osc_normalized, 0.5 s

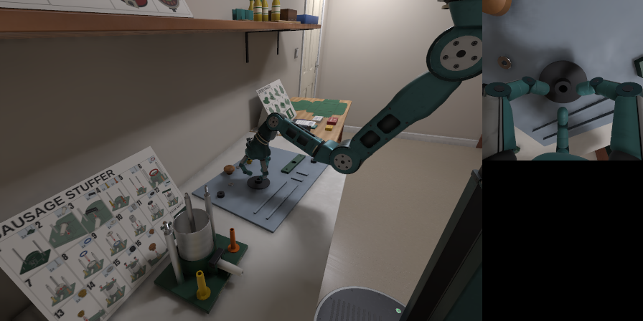R 570 -72 901, 0 1 -100, -95 -30 0, 46, tips 0 -32 137, 27 16 136, -27 15 136. Base. Camera 238 673 1414, 42 -77 -47, -89 -46 -5

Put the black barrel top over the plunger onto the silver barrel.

[0.000, -0.001, -0.155, 0.000, 0.000, 0.000, 0.43, 0.000, 0.005, 0.001, 0.003, -0.001, 0.007, -0.009, 0.005, 0.007, 0.000, 0.000, 0.000]
